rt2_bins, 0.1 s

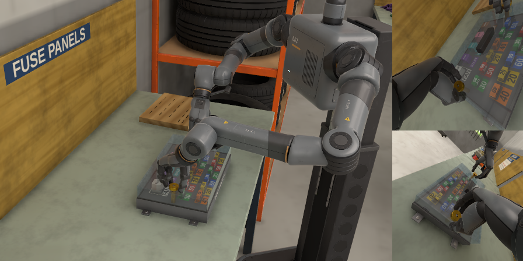R 418 -124 101, 1 -1 -100, 46 89 0, 35, tips 17 21 124, 26 72 125, 6 73 125, -13 40 66. L 587 155 103, 0 2 -100, -48 87 2, 34, tips 17 -21 123, 26 -72 125, 6 -72 125, -13 -40 66. Base. Camera 885 1235 872, -28 -84 -46, -96 29 5

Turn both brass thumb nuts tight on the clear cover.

0 128 128 127 128 129 138 163 128 128 128 128 128 128 128 128 128 128 128 128 128 128 127 128 128 138 164 128 128 128 128 128 128 128 128 128 128 128 128 128 128 128
